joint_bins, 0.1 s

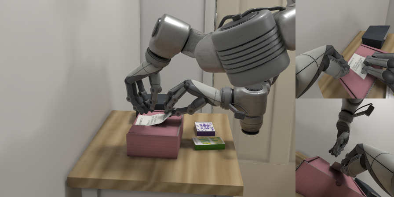R joints 9 34 -66 107 -69 -80 100, 513 -162 100, 77 -17 -61, 60 -13 79, 0, tips 18 44 134, 25 55 135, 7 57 135, -11 52 130. L joints 63 23 -78 101 41 -62 61, 578 -122 125, -14 -4 -99, -79 61 9, 0, tips 18 -44 133, 25 -55 135, 7 -54 135, -11 -55 131. Torso joints 805. Camera 644 935 449, -6 -96 -27, -100 6 0

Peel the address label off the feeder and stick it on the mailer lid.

128 128 128 128 128 128 128 0 127 128 128 128 128 128 128 128 128 128 128 128 129 121 127 121 127 128 128 0 128 128 128 128 128 128 128 128 128 128 128 128 128
